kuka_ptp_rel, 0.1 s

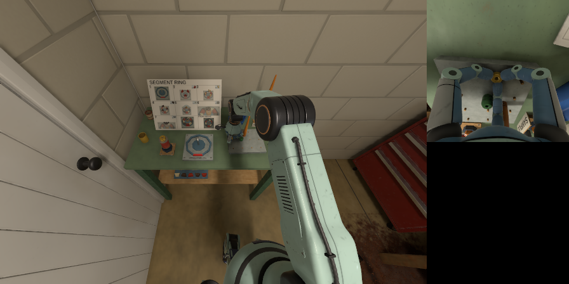R joints -19 54 72 -3 48 33, 571 205 16, 0 0 -100, 98 -22 0, 15, tips 0 -18 131, 13 7 131, -13 7 131. Torso joints 292. Base. Camera 42 223 713, 57 10 -82, 18 -98 0

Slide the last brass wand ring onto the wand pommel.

PTP_REL {A1 -0.01, A2 -1.16, A3 0.61, A4 0.02, A5 0.53, A6 -0.03}
GRIP(0.0)
